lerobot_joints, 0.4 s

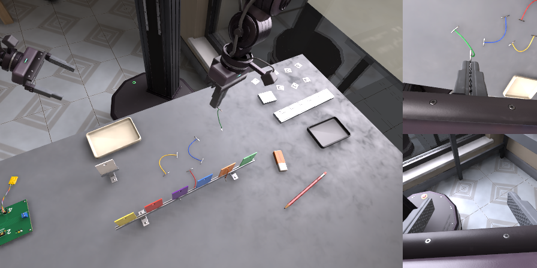R joints 68 34 -123 73 -14 47 -147, 410 -53 807, -30 80 -52, 93 36 1, 110. L joints 10 104 -44 117 -40 1 -2, 356 425 918, 20 -12 -97, 91 -35 23, 1. Torso joints 801. Camera 749 499 1410, -50 -12 -86, -38 92 9
{"right_j1.pos": 68.2, "right_j2.pos": 33.6, "right_j3.pos": -122.9, "right_j4.pos": 72.9, "right_j5.pos": -14.0, "right_j6.pos": 47.5, "right_j7.pos": -147.4, "right_grip.pos": 100, "left_j1.pos": 9.6, "left_j2.pos": 104.5, "left_j3.pos": -44.0, "left_j4.pos": 116.9, "left_j5.pos": -39.9, "left_j6.pos": 1.1, "left_j7.pos": -2.0, "left_grip.pos": 1, "t1.pos": 801.3}

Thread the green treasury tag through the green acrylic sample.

{"right_j1.pos": 68.2, "right_j2.pos": 33.5, "right_j3.pos": -122.9, "right_j4.pos": 72.8, "right_j5.pos": -14.0, "right_j6.pos": 47.5, "right_j7.pos": -147.4, "right_grip.pos": 100, "left_j1.pos": 10.3, "left_j2.pos": 105.3, "left_j3.pos": -51.4, "left_j4.pos": 102.7, "left_j5.pos": -23.3, "left_j6.pos": 17.8, "left_j7.pos": -20.2, "left_grip.pos": 3, "t1.pos": 801.4}
